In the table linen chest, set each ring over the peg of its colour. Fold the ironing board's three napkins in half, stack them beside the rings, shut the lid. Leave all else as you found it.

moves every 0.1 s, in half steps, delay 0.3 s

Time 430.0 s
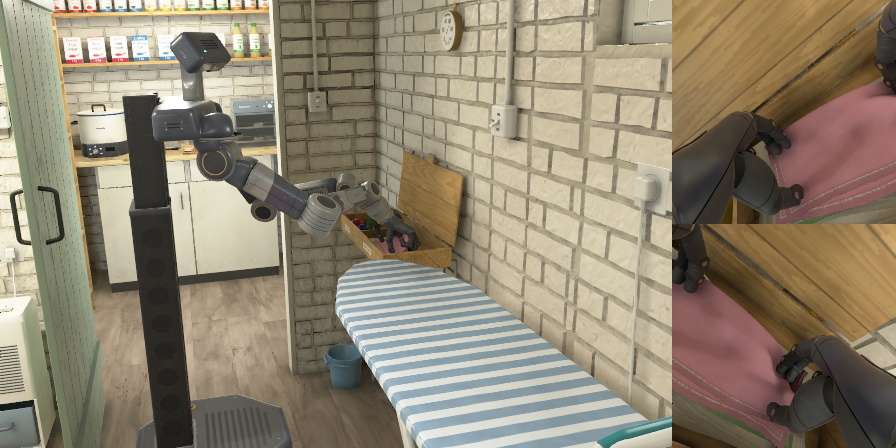C515 R546656735500600501598500520044t515519625i524579626m506577625r490541565l479539559e485603658 L541655778516599499403516481046t515484624i523423626m506423625r490460566l479461560e433627793

R499504502500506500500i500498500m500507500 L497500501500508500500
R499502502500506500500t500503501m500500501 L498500503500508500500
R500502500500506500500t500517502i499494501m500492501r500500498l501500499 L498502503500508500500
R500502500499506502500t501527501i499490501m500487500r500500497l501500497 L498500503500510500500
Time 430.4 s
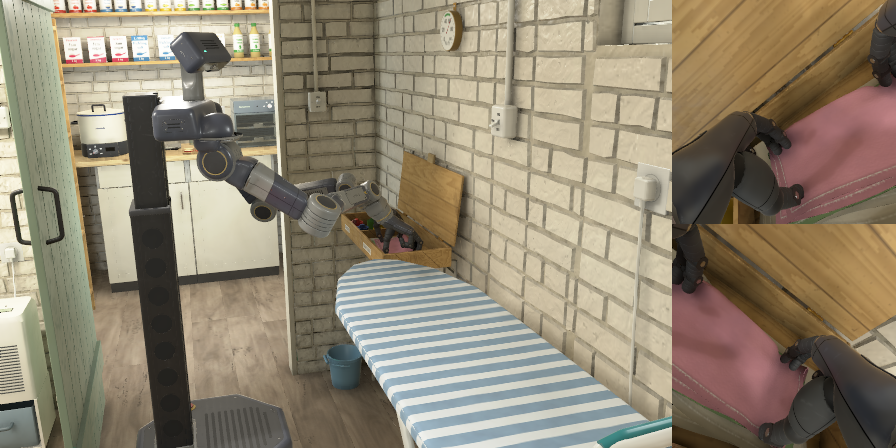C515 R546656735500600501598500518080t515498624i524594625m506593624r490541566l478539559e485603659 L541655778517599499403516484046t515484624i523423626m506423625r490460566l479461560e433627793

R497502501499506502500t502530498i499487501m500485499 L499500502500510500500
R497496501t501519498i500490500m500488499r500500497l501500497 L499494502500506500500
R498488499t500509498i500490499m500490499r500500497 L499484502e507492511
R498478499t499501500i500492499m500492500l500500498 L498476499
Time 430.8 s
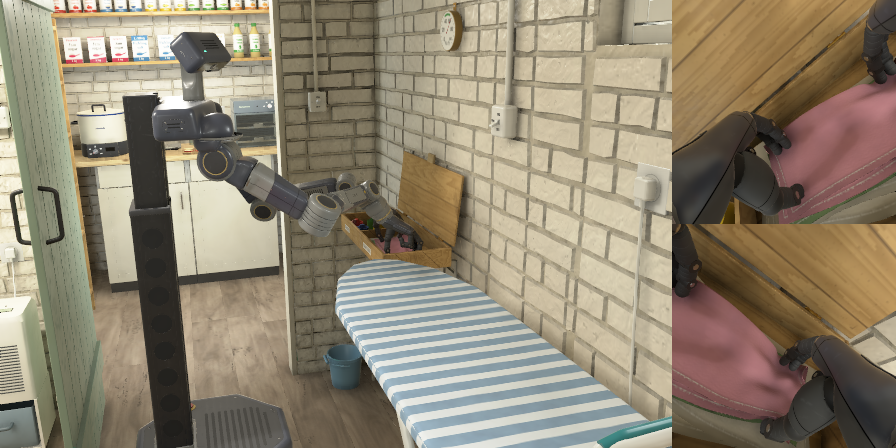C515 R546656736500600501599500514064t515510625i523588626m506589625r490541564l479539558e485603660 L541655779516599498402516491046t516483624i523423626m506423625r490460566l479461560e432627794

R498472499t499498500i500494499r500500497l500500498 L498474499
R497472501m500496501l500500498 L497474498
R498472499t500498501r500501498l500501498 L498472499
R498472499t500498501l500501500 L498472499
